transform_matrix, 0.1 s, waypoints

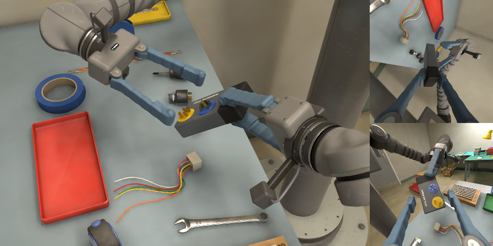R 508 73 195, -53 82 -23, 84 54 -1, 90. L 455 159 215, 7 -91 -41, 33 -37 87, 30. Camera 731 523 685, -30 -60 -74, -88 47 -2
right matrix: -0.114 0.842 -0.528 0.508 0.205 0.540 0.817 0.073 0.972 -0.015 -0.234 0.195; gripper: 0.090
left matrix: 0.942 0.329 0.071 0.455 0.197 -0.370 -0.908 0.159 -0.272 0.869 -0.413 0.215; gripper: 0.030

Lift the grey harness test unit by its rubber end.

right matrix: 0.072 0.918 -0.390 0.514 0.434 0.323 0.841 0.074 0.898 -0.230 -0.375 0.180
left matrix: 0.932 0.347 0.110 0.466 0.246 -0.378 -0.893 0.180 -0.268 0.859 -0.437 0.222; gripper: 0.015
